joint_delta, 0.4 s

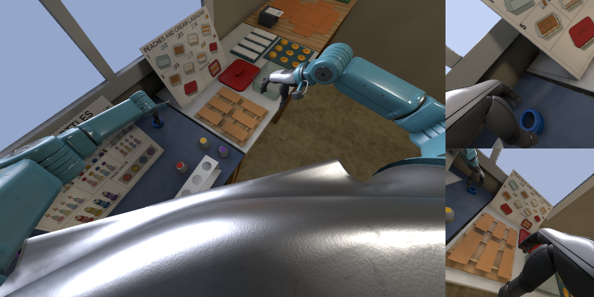R joints 26 63 -31 116 53 -60 19, 452 -301 202, 1 0 -100, 93 36 1, 84, tips 15 -2 125, 21 97 125, 4 96 125. L joints 58 19 -80 59 24 -61 82, 598 188 51, 0 0 -100, -91 -41 0, 68, tips 15 -5 125, 21 -89 125, 4 -88 125. Torso joints 412. Base. Camera 95 -15 646, 41 -10 -91, -25 -97 0

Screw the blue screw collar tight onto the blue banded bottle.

R500500500500500500500501i500500500m500500500 L500502500500501502498500t500500500i500500500m500500500 B500500500
